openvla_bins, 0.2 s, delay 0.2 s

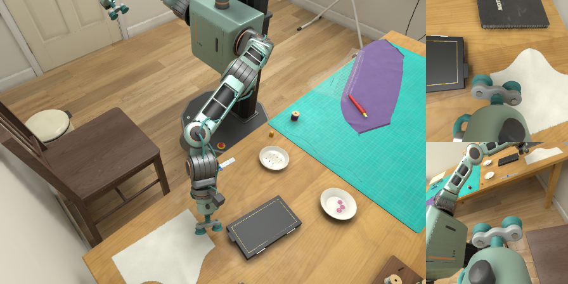R -340 -468 1061, 65 76 6, -71 63 -32, 40. L -11 247 813, 11 97 22, -97 15 -18, 40. Camera 841, 0 -63 -78

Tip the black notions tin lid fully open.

128 128 128 128 128 128 255 128 132 131 132 129 129 255
